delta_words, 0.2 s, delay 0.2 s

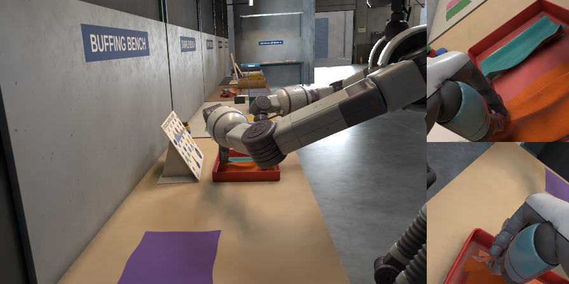R 214 498 1634, 1 100 0, -10 0 -100, 0, tips 23 51 152, 30 70 154, 6 72 154. L 23 494 1652, -1 100 0, -10 0 -99, 0, tips 21 -54 151, 29 -67 154, 6 -66 153. Base. Camera 586, -1 24 97, 100 5 0

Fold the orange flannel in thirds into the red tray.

R right 2 down 9 away 15 tipaway 0t500511496i500492497m500495498 L right 1 down 9 away 14 tipaway 0t502490496i500508497m501502498 B500500500
